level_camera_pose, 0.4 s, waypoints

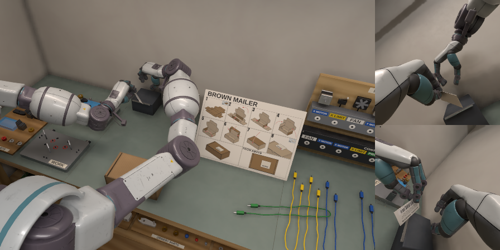R -168 841 1221, -23 89 39, -75 -42 51, 34, tips 21 30 153, 30 85 154, 6 85 154. L -237 849 1151, 29 56 78, -18 83 -53, 0, tips 21 -52 152, 29 -64 154, 6 -59 152. Base. Camera 1009, 2 68 74, 100 -3 0
R458710555477589539425458551034t500500500i500500500m500500500 L441712538529556578482583447000t500500500i500500500m500500500 B500500500

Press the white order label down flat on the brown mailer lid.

R456703541461584538439445557031t500503500i500499500m500499500 L443706535532549581509583445000t504477490i500520491m500505497 B499500500
